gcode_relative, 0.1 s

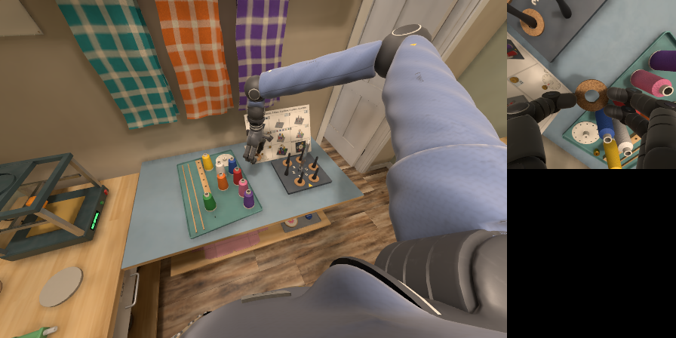R 762 -249 146, 0 0 -100, -68 73 0, 44, tips 0 -34 159, 15 33 160, -15 31 160. Base. Camera 134 -31 763, 65 -21 -73, -31 -95 0

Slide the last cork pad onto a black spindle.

G91 G1 X-9.7 Y-22.5 Z-0.3 A0.1 B-0.2 C-1.3 S29.1
